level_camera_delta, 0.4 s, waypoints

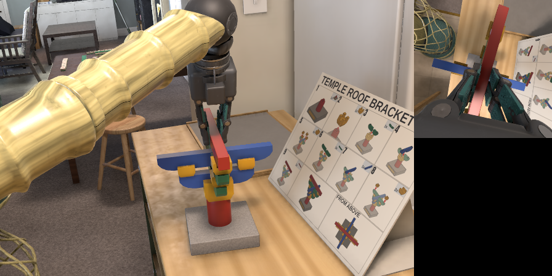R -12 322 835, -4 95 31, 99 0 12, 19. Camera 560, -3 38 93, 100 7 0

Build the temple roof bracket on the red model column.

R500503501500500500492
